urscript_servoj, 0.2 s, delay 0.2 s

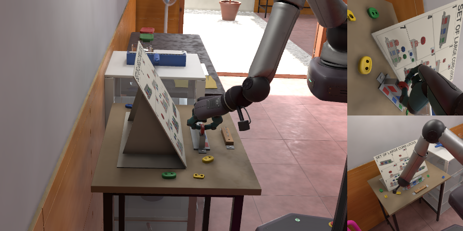R joints -50 54 3 98 96 -53 -81, 481 282 837, 19 -55 -82, 97 22 8, 1, tips 17 35 106, 20 56 108, 7 45 63, -10 43 56, -22 42 51. Torso joints 696. Base. Camera 359 1542 1373, 15 -92 -37, -98 -18 4
servoj([-0.8720, 0.9476, 0.0600, 1.7057, 1.6674, -0.9267, -1.4181])
rq_move(253)
set_thumb([0.017, 0.035, 0.106])
set_index([0.020, 0.056, 0.108])
set_middle([0.007, 0.045, 0.063])
set_ring([-0.010, 0.043, 0.056])
set_little([-0.022, 0.042, 0.051])
set_torso([0.696])
set_base([0.000, 0.000, 0.0000])

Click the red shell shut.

servoj([-0.8716, 0.9464, 0.0597, 1.7083, 1.6663, -0.9259, -1.4169])
rq_move(220)
set_thumb([0.017, 0.027, 0.107])
set_index([0.017, 0.066, 0.108])
set_middle([0.007, 0.044, 0.068])
set_ring([-0.010, 0.042, 0.059])
set_little([-0.022, 0.041, 0.054])
